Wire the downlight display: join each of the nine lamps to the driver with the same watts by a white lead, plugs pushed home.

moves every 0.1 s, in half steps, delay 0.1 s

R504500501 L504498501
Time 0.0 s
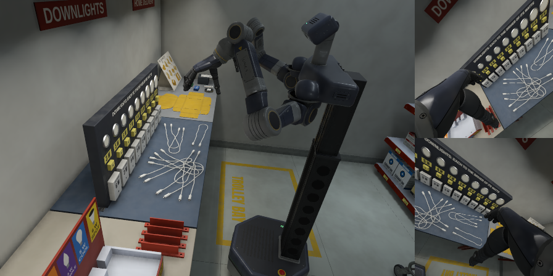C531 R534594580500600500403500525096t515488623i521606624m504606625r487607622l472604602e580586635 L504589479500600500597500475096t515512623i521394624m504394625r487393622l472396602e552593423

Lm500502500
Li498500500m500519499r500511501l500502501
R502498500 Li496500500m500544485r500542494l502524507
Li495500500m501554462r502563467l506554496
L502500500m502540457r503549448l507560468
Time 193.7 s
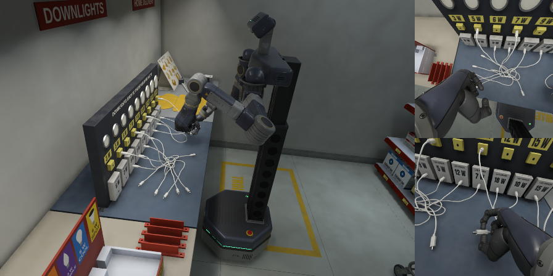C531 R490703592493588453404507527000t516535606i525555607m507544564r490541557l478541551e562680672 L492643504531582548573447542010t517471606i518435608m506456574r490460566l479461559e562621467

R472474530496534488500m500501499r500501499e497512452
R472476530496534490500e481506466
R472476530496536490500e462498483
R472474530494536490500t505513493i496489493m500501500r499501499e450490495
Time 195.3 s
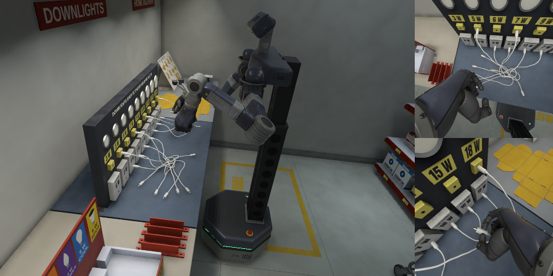C531 R462681616464580452479543588001t519535606i522556608m507545563r489543556l478541551e532671662 L492643504531582548573447542010t517471606i518435608m506456574r490460566l479461559e562621467

R472474528488534498500
R470474526488532498500
R466478525490530500500
R462486521492524500500
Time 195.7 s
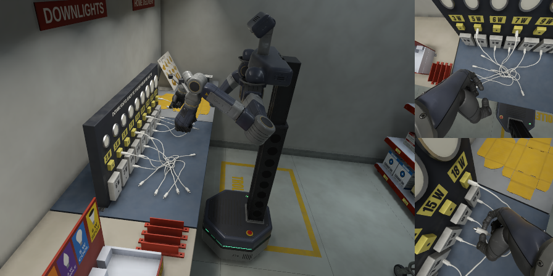C531 R454675621454577455501551586001t519535606i522556608m507545563r489543556l478541551e526668660 L492643504531582548573447542010t517471606i518435608m506456574r490460566l479461559e562621467

R458492517496514500500
R460496511498508502500
R470500508
R482500504t504513493
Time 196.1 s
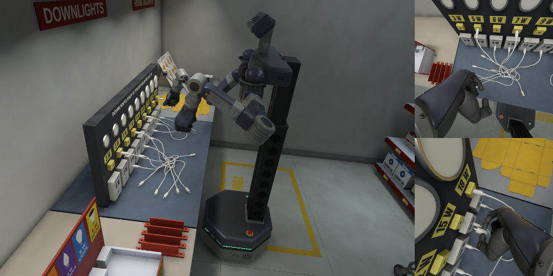C531 R446675624450575457508553584001t519535606i522556608m507545563r489543556l478541551e522664659 L492643504531582548573447542010t517471606i518435608m506456574r490460566l479461559e562621467

R494500502
hold
hold
hold
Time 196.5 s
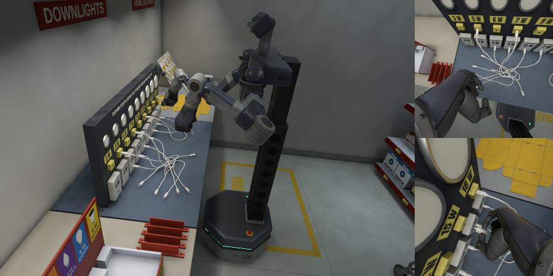C531 R444675624450575457507553585001t521535606i521556608m507545563r489543556l478541551e522664659 L492643504531582548573447542010t517471606i518435608m506456574r490460566l479461559e562621467

R494502504500492500500
R484504508500482500500
R480506510500480500500e496490518
R480506508498482500500
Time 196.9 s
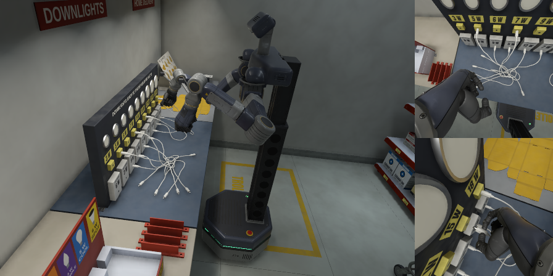C531 R442676625455576452499553585001t521535606i521556608m507545563r489543556l478541551e521663661 L492643504531582548573447542010t517471606i518435608m506456574r490460566l479461559e562621467

R484502506498488500500
R488500504
R492498502t501512494
R494498502
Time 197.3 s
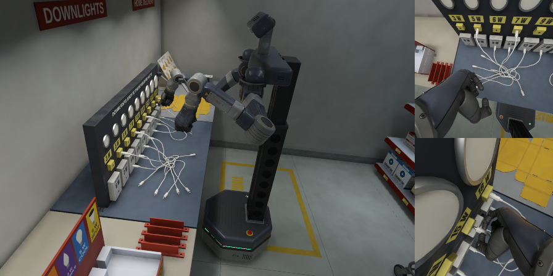C531 R438676625458575450494553584001t521535606i521556608m507545563r489543556l478541551e520662662 L492643504531582548573447542010t517471606i518435608m506456574r490460566l479461559e562621467

hold
Rt502514493i500487491
Rt502516491i501484489
Rt502519489i502482488
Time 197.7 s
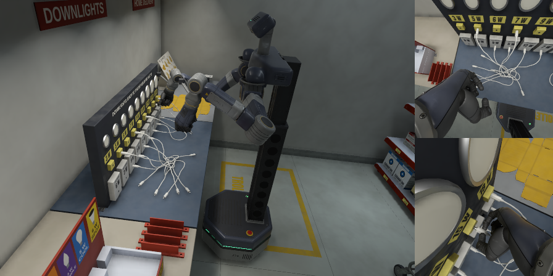C531 R438676625457575449494553584001t520535606i519556607m507545563r489543556l478541551e520662662 L492643504531582548573447542010t517471606i518435608m506456574r490460566l479461559e562621467

Rt503522487i504482487
Rt503525483i505479484
R502496504t504526482i506478483
R500494504
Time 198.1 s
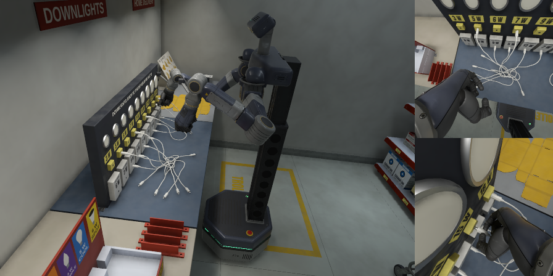C531 R438676625458575450494553584000t520535606i519556607m507545563r489543556l478541551e520661662 L492643504531582548573447542010t517471606i518435608m506456574r490460566l479461559e562621467

R500492504
R500490504
R500490504
R500490504
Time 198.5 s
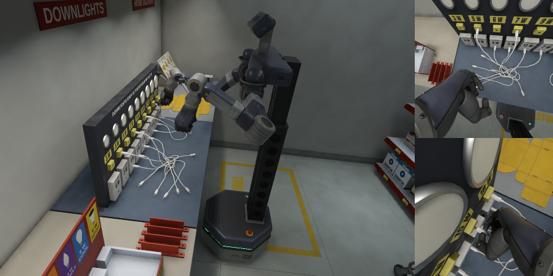C531 R438675625458575450495553584000t521536606i519556608m507545563r489543556l478541551e519661661 L492643504531582548573447542010t517471606i518435608m506456574r490460566l479461559e562621467

Rt502525482i506477481
R498494502
R496496502
R496496500
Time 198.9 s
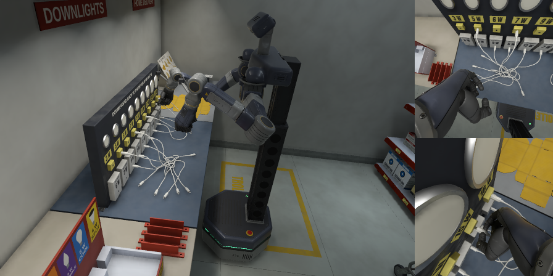C531 R438675625458576450495553584000t521536606i518557608m507545563r489543556l478541551e519661661 L492643504531582548573447542010t517471606i518435608m506456574r490460566l479461559e562621467

R496498502
R496498504
R494494506
R492492506
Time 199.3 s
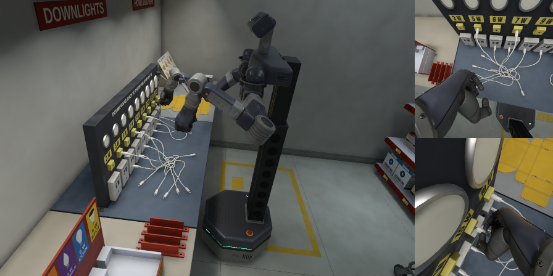C531 R437675625458575450495553584000t520536606i518557608m507545563r489543556l478541551e519661661 L492643504531582548573447542010t517471606i518435608m506456574r490460566l479461559e562621467

R490490504
R488490502
R484490500
R480490498
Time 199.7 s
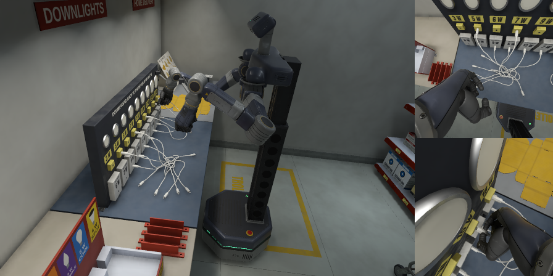C531 R437675625458576450495553584000t520536606i518557608m507545563r489543556l478541551e518660661 L492643504531582548573447542010t517471606i518435608m506456574r490460566l479461559e562621467

R478490500
R482488502t502524482i506476480
R482488500
R484486498
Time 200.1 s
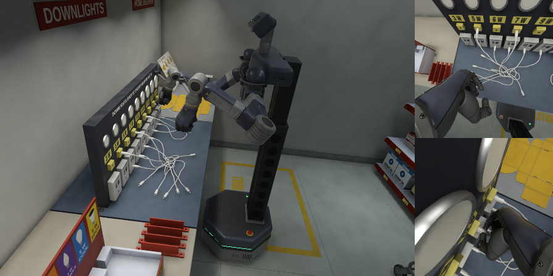C531 R435674625459576450496553584000t519537605i518558608m507545563r489543556l478541551e517659660 L492643504531582548573447542010t517471606i518435608m506456574r490460566l479461559e562621467

R486488500
R490490500
hold
hold
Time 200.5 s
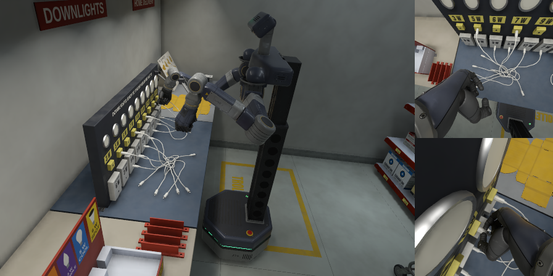C531 R435674625458576450496554584000t518537605i518558608m507545563r489543556l478541551e517659660 L492643504531582548573447542010t517471606i518435608m506456574r490460566l479461559e562621467

R490490500
hold
Rt502519488i505480485 L500500502
R496494502t501507496i502492496 L500506506500506502500
R500496502t500499500i500501500 L500514514498512504500
R500498500t500498500i500502500 L502526522498518506500
Rt500497500i499502500 L501536530500526510500e502526506
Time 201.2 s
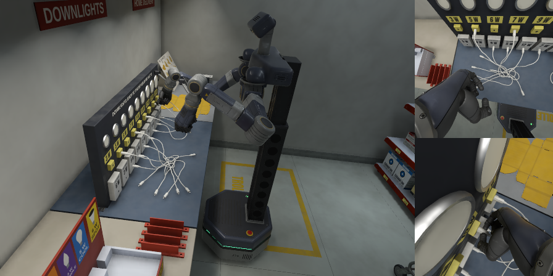C531 R435674625457575450495554584002t518536605i518559609m507545563r489543556l478541551e518659661 L492646506532583546577449538010t517471606i518435608m506456574r490460566l479461559e562624467

Rt500496501i499503499 L503542536500532512500
R506496502t500493502i499506499m500499505r500500503l500500503 L503544538500534514500
R512488506500500500500t499496501m500498507r500499504l500499503 L503544540502534514500
R520480510i500502500m500498507r501498507l501498506 L503544538502534512500
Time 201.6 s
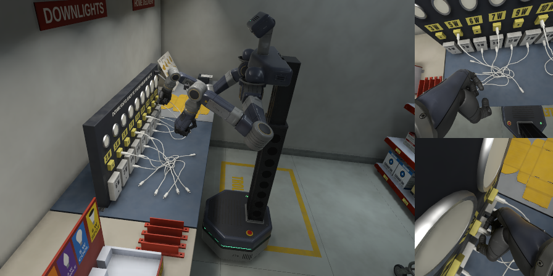C531 R435674625458575450495553584010t518530607i517565608m507544565r489542558l478541552e518659661 L491655513535586538588456518010t517471606i518435608m506456574r490460566l479461559e563632469

R544474515500500498500m500500506r500499504l501499503 L501544538504534512500
R570472523500498496500m500500504r500501503l500500503e522516522 L501544540504534512500e502536514
R583472535500492496500m500500503r500500502l500500502e529520532 L501544538504534512500e502534514
R585472545500484496500r500500502e535520537 L501544538506534512500e502536516
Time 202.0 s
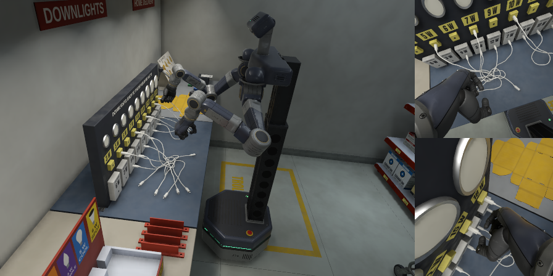C531 R446668629459576449495553584010t517529607i518565608m507543573r490542563l478540557e522663665 L491666521537588531593464493010t517471606i518435608m506456574r490460566l479461559e564641472

R577472561500476496500e535502567 L501546540508534512500e500538518
R569472575500472494500r500499501l501500501e536478603 L501546540508534510500
R567472583500470494500e544464615 L501546538508534510500
R569470583502468494500r500499501e552460605 L501544538508534510500
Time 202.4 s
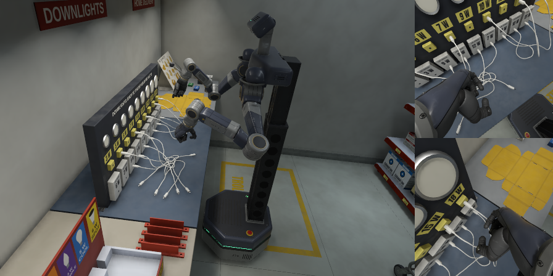C531 R463663642471577443482554582010t517529607i518565608m507543574r490541565l479540559e531660684 L491676529537589526590472467010t517471606i518435608m506456574r490460566l479461559e563649476

R569470583502466494500l500499501e558462593 L501544538510534510500
R569470581502466494500e563462581 L501546538510534508500
R567470581502468494500e567460571 L501546538510536508500
R565470581502468494500e575450569 L501546538510536508500
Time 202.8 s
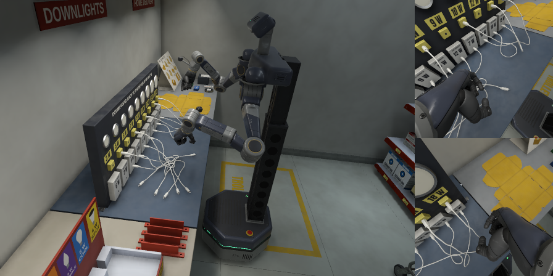C531 R478656660488579440464553577010t517529607i518565608m507543574r490540566l478539560e545652702 L491686537538590523580481443010t517471606i518435608m506456574r490460566l479461559e561655480

R565470581502468494500e585438569 L501546536512534506500
R567470581504468494500e591430564 L501546536512536504500
R567470579504468494500e597426554 L501546538512536504500
R567470577504468496500e595422540 L501548536512534504500
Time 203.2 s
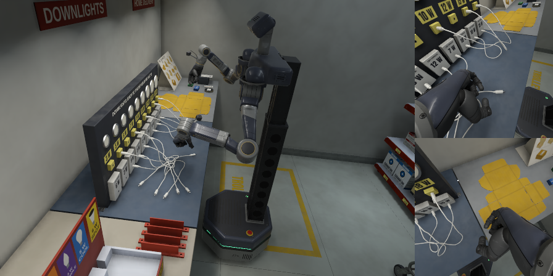C531 R493650677506581441449553568010t517529607i518565608m507543574r490540566l478539560e565638715 L491697545540589520562490422010t517471606i518435608m506456574r490460566l479461559e555659484

R563472573502470496500e592422528 L501548534512534504500
R557474567502474496500e580424515 L501544532512532502500
R541480551502480498500e560436507 L500534524508522500500
R528488530502486500500e542452503 L500522514506514500500
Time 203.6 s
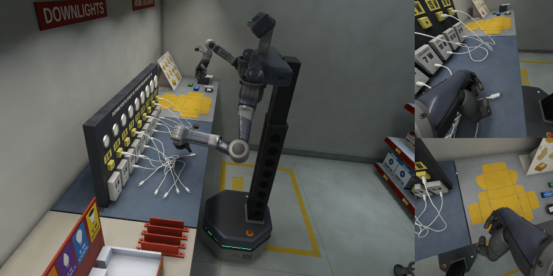C531 R506644693520581445438554557010t517529607i518565608m507543574r490540566l478539560e583622719 L491707553543588518541498409010t517471606i518435608m506456574r490460566l479461559e547662489

R514494512 L502510506
R506496502 L502502500500502502500
hold
L502498498500500500500
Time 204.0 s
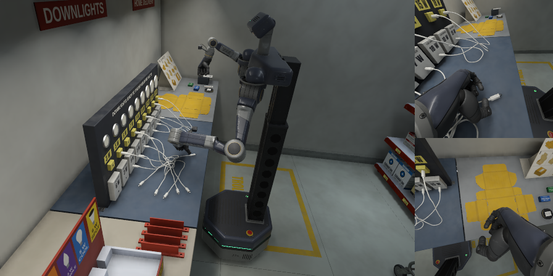C531 R508643696522582447435553554010t517529607i518565608m507543574r490540566l478539560e586619719 L491709554544588517537500407010t517471606i518435608m506456574r490460566l479461559e546663489

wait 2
L500500498
R502500496 L500500496
L500498496
R502498498
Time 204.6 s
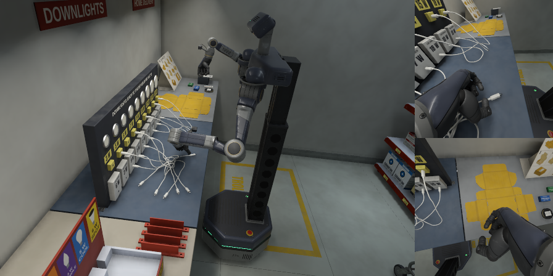C531 R508644696522582447435553554010t517529607i518565608m507543574r490540566l478539560e586619719 L491709553544588517537500407010t517471606i518435608m506456574r490460566l479461559e546662489

hold
hold
L510508502500498500500
L520516506
L528524508500496500500
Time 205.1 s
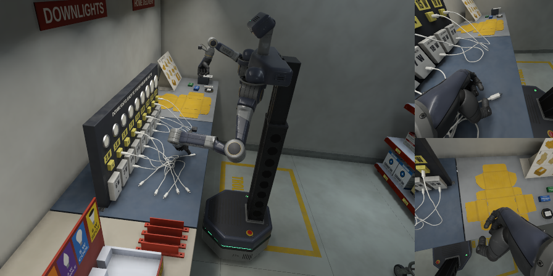C531 R508644696522582447435553554010t517529607i518565608m507543574r490540566l478539560e586619719 L492710554544588518538500407010t517471606i518435608m506456574r490460566l479461559e548664490

L530530508
L524534506500498502500
L512532504500498502500
L504524500
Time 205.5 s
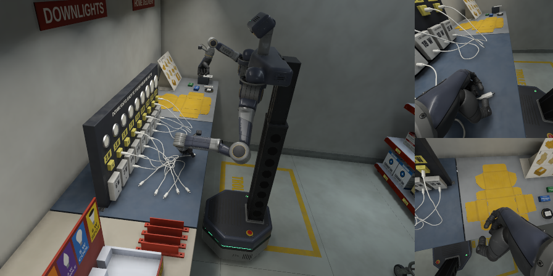C531 R508643696522582447435553554010t517529607i518565608m507543574r490540566l478539560e586619719 L497717556543588518539500408010t517471606i518435608m506456574r490460566l479461559e554667492

L502516500
hold
L502502498
hold
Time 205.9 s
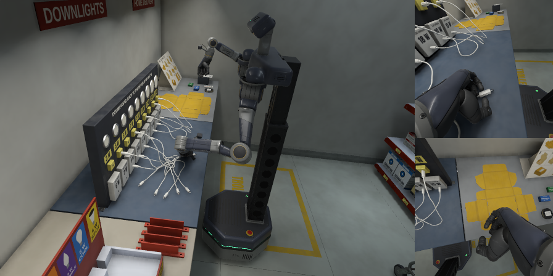C531 R508644696522582447435553554010t517529607i518565608m507543574r490540566l478539560e586619719 L497719556543588519540500408010t517471606i518435608m506456574r490460566l479461559e554668493

Li500501500
Lt500496500i500504500
Li500505500
Li500505500
Lt500498500i501505500
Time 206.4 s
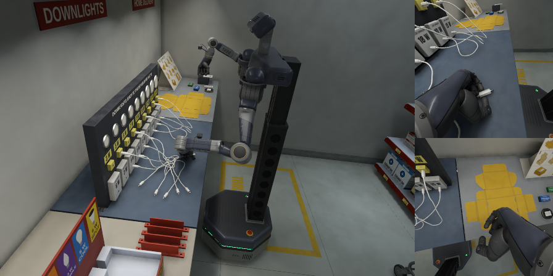C531 R508644696522582447435553554010t517529607i518565608m507543574r490540566l478539560e586619719 L497720556543589519540500408005t518468606i518438608m507456574r490460566l479461559e554668493

Li501505500
Lt500498500i501505500
Lt500497498i501504498
Lt501485492i502514491m500500497r500499498l500499498
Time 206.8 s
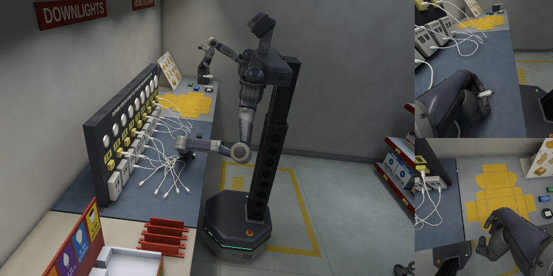C531 R508644696522582447435553554010t517529607i518565608m507543574r490540566l478539560e586619719 L497720556543589519540500408002t518467606i519442608m507456574r490460566l479461559e554668493

Lt503476484i505522483r500500497l501500497
Lt503479488i503520487m500500497r500500497l501499497
L502498500t503479487m500500497r500500497l501499498
L500486500m500500497r500500497l501499498
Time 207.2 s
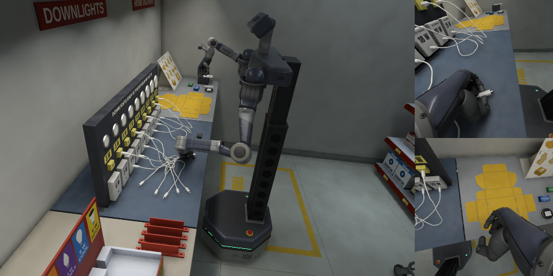C531 R508644696522582447435553554010t517529607i518565608m507543574r490540566l478539560e586619719 L497720556543588518540500408000t518465605i519444607m507456571r490460563l479460556e554668493

L502470498t502482489i503517489m500500497r500500497l500500498e496486490
L508452500500496500500t502486492i503513492m500500497r500500497l500500498e504484484
L514442502498490498500t501488494i502511494m500500497l500500498
L524448506496482498500m500500497r500499497l500499498
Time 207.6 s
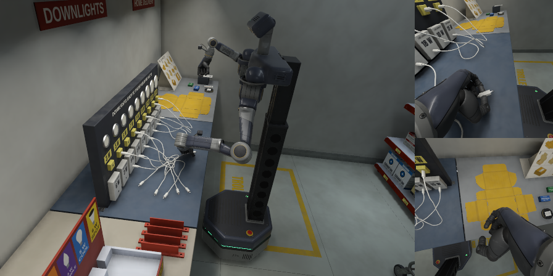C531 R508644696522582447435553554010t517529607i518565608m507543574r490540566l478539560e586619719 L498712556543588519542499409000t518465606i519444607m507456567r490460559l479460553e555665490

L534460511496474498500m500500497l500499498
L542474513496468496500t502486492i502513492m500499498
L546482513494464494500t503483490i503515490m500499498r499499499l500499499e572498503
L546484515494464494500t503481488i503518488e564478487
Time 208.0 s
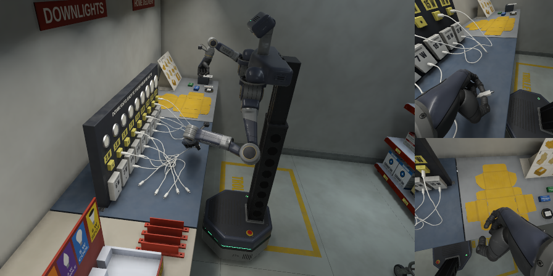C531 R508643696522582447435553554010t517529607i518565608m507543574r490540566l478539560e586619719 L505704559540588524560495420000t517465606i520444608m507456563r490459557l479459551e570665490

L546484515494464496500t503479486i503520486r500499499e555458469
L546484515494464494500t504476484i505521484r500498499e547448461
L546484515496464494500t503479486i504519486e533434455
L546484515496464494500t504476484i505521484e517422448
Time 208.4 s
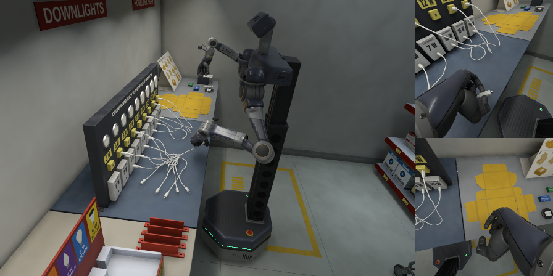C531 R508643696522582447435553554010t517529607i518565608m507543574r490540566l478539560e586619719 L515701562536588531579489440000t517465606i519444607m507455562r490457556l478458551e580654482

L548484515496464494500t503480487i504519487e507426454
L542482517498464492500t502484490i503515490m500499498r500499498l500499499e501442466
L534482517498462492500t502488493i502511493m500499499e500466482
L512484518498462492500r500500499e496504502
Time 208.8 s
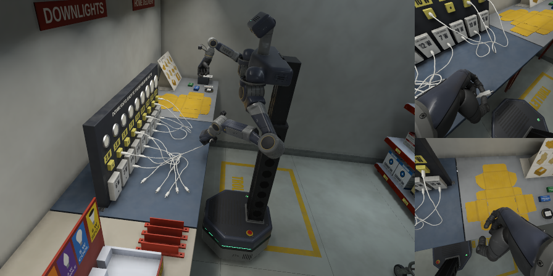C531 R508644696522582447435553554010t517529607i518565608m507543574r490540566l478539560e586619719 L524697566531587538591483463001t517465606i519444607m507454561r490456555l478457550e580642475

L490484520498462492500m500500501r500500501l500501501e486538516
L468482521498464492500e460556521
L454484521498464492500e436560525
L450484523500462492500e422558529
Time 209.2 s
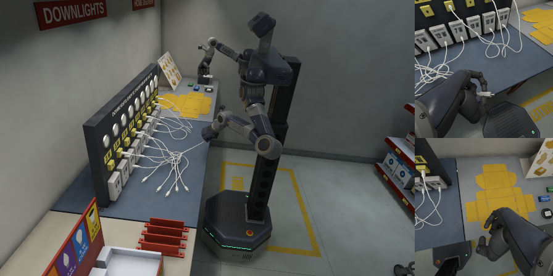C531 R508643696522582447435553554010t517529607i518565608m507543574r490540566l478539560e586619719 L520694571525586544597478489000t515465606i525445607m507454562r490456555l478458551e573652479

L448484525500462494500t505488493r500501500e427566545
L448484525500464494500e443576565
L450484523500464492500e455578581
L452484523500462492500t505487493i496511493
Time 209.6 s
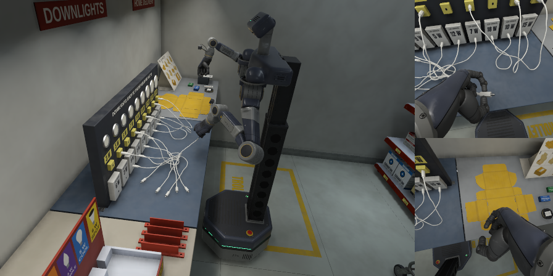C531 R508644696522582447435553554010t517529607i518565608m507543574r490540566l478539560e586619719 L507690577516585550595472516000t516465606i525445607m507454562r490457556l478458551e559667492

L452484523502462494500t506486492i497512492m500501501
L452484523502464494500i498513492
L452484521502466494500i501513492e460538593
L454486521502466492500t503484491e435510555
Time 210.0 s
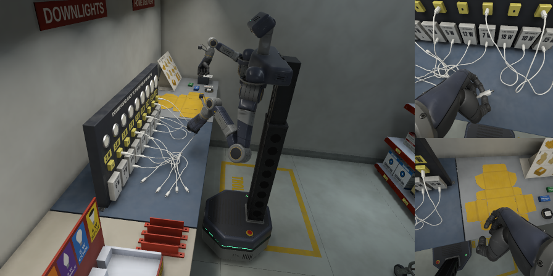C531 R508644696522582447435553554010t517529607i518565608m507543574r490540566l478539560e586619719 L496687582507584554585466541001t520465606i519444607m507455563r490457556l478458551e552679513

L452486523504464494500t502482489i503515490e414488527
L448482525506464496500t501485492i502513492m500499499e412480525
L448482525506464496500t501488494i502511494e419478531
L450482525506464496500e425476535
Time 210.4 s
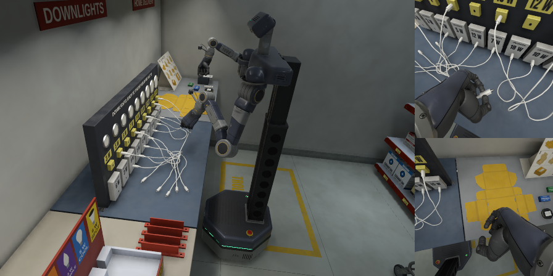C531 R508644696522582447435553554010t517529607i518565608m507543574r490540566l478539560e586619719 L484684588496582557569461561001t520465605i520444608m507455562r490457556l478458551e534676520

L452482525506464496500i500512493e433476537
L452482525506462496500i497512492e439474539
L450482525506462496500e445472539
L450482525508464498500i502511494m500501501e451472541
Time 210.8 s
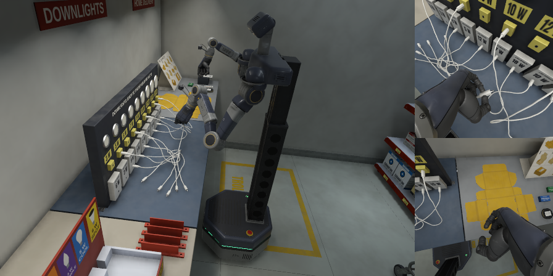C531 R508644696522582447435553554010t517529607i518565608m507543574r490540566l478539560e586619719 L473680594483580557548456576001t519465606i519444607m507454562r490457556l478458551e520670528

L450482523508464498500
L450482523508464498500
L450482523508464498500
L450486521506468498500
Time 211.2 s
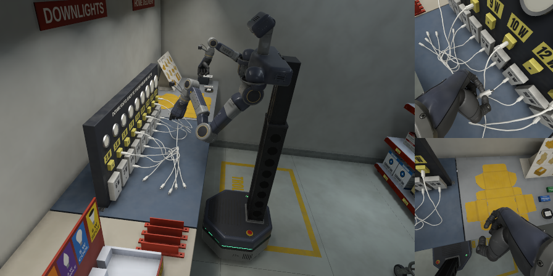C531 R508644696522582447435553554010t517529607i518565608m507543574r490540566l478539560e586619719 L460676599469577555525451583001t519465606i519444608m507455563r490457556l478458551e512664538

L448488519506472500500t500486493i503513492
L448492513506480500500
L450498507504488500500
L460500503
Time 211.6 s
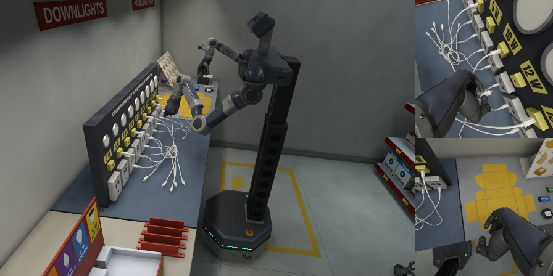C531 R508644696522582447435553554010t517529607i518565608m507543574r490540566l478539560e586619719 L448675603460576552509447584000t517465606i519444608m507455563r490457556l478458551e506659544

L474500502500498502500
L488500498
L498498498
L502498498
